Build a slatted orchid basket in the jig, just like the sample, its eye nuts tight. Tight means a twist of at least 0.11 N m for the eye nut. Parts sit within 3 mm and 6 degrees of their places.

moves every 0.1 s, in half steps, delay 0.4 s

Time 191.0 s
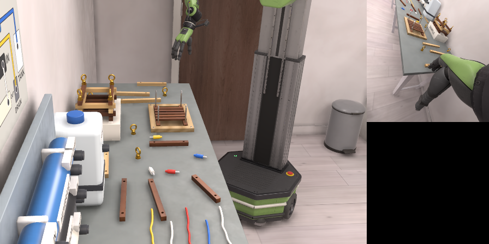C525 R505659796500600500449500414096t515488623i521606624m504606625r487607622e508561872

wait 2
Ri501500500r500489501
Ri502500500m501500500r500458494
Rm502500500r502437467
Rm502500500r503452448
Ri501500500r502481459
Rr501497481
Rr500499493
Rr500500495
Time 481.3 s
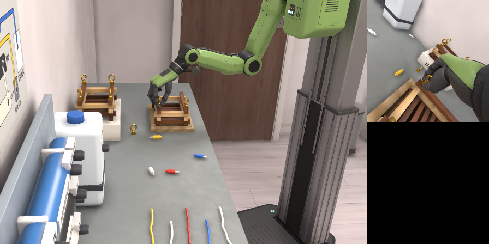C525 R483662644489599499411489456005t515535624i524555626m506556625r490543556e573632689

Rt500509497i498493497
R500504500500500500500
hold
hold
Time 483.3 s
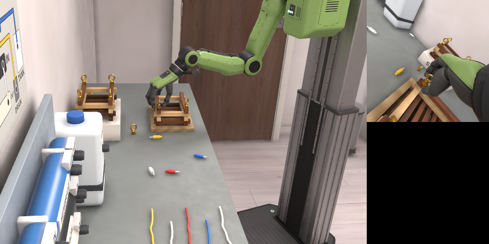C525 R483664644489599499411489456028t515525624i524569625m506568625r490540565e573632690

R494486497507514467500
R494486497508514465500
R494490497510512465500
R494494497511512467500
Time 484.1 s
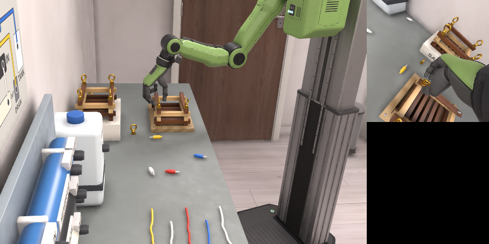C525 R482659643529596505408529473027t515526624i524568625m506568625r490540566e554621681

R496500500506510483500
R500500502503506492500
R500500502502502498500
hold
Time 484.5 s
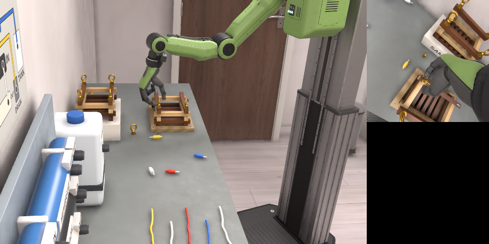C525 R482658643552585510416553484027t515526624i524568625m506568625r490540566e543610675

hold
Rt501507500i497493500m498492500
Rt501514500i498493500m497492501
Rt501512500i499493500m498492501
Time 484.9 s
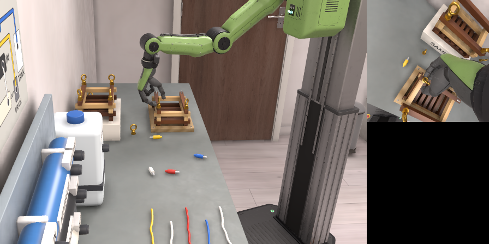C525 R482658643559580510420560490027t515526624i524568625m506568625r490540566e539605674

Ri500493500m500493500
Rt500507499i499493499m501493499
Rt500511498i499493499m501489497
Rt500515496i499493499m501488496
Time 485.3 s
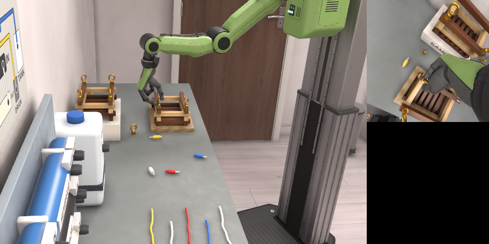C525 R482658643559580510420559490012t516535625i521561625m504561626r490540566e539605674

Rt500518494i500493499
Rt500522492i500492498
Rt499522492i500490497
Rt498522491i500489496
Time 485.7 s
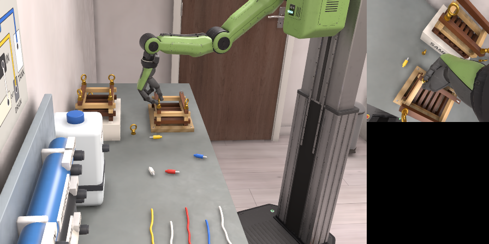C525 R481658643558581510420559490007t516535626i521556626m504558627r490540566e539605674

hold
R504502498500504498500
R502500500502520498500
R502500502502542500500
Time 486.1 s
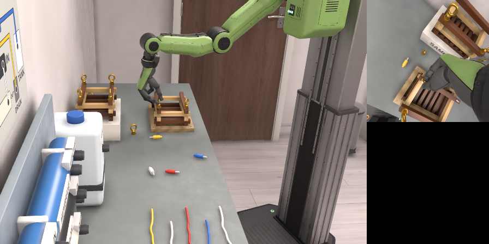C525 R481658643558581510420559490006t516536626i522555626m505558628r490540566e539605674

R503500506502570502500
R503500508500594502500
R505500510500604502500
R507500509500604502500
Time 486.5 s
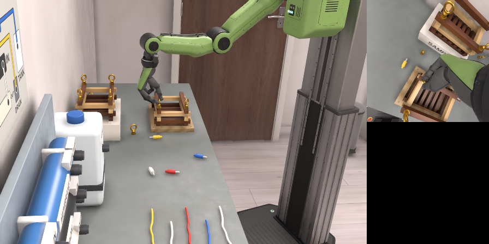C525 R481658643559581504419559498006t515535625i523554626m505558628r490540566e539605674

R507500507498604502500
R509500505498604502500
R508500503496602502500
R510500501496602502500
